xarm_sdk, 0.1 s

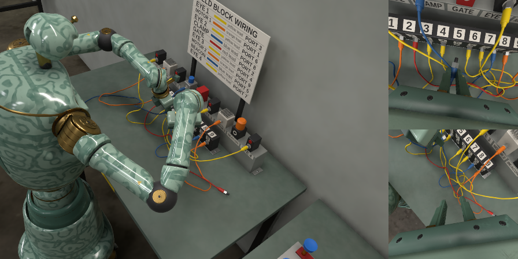R 415 -318 1073, 17 29 -94, 89 -46 1, 32. L 505 -116 968, 32 -1 -95, -8 -100 -2, 13. Base. Camera -129 -950 1937, 49 50 -71, 79 -60 12
right.set_servo_cartesian([414.5, -318.3, 1072.8, 179.1, -19.7, 63.1])
right.set_gripper_position(245)
left.set_servo_cartesian([505.0, -116.4, 968.4, -178.8, -18.9, -5.1])
left.set_gripper_position(99)
base.move(0.0, 0.0, 0.0)

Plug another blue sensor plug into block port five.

right.set_servo_cartesian([414.7, -317.7, 1072.9, 179.1, -19.8, 63.1])
left.set_servo_cartesian([533.9, -120.8, 926.8, -179.1, -19.3, -1.0])
left.set_gripper_position(4)
base.move(0.2, 0.0, 0.0)
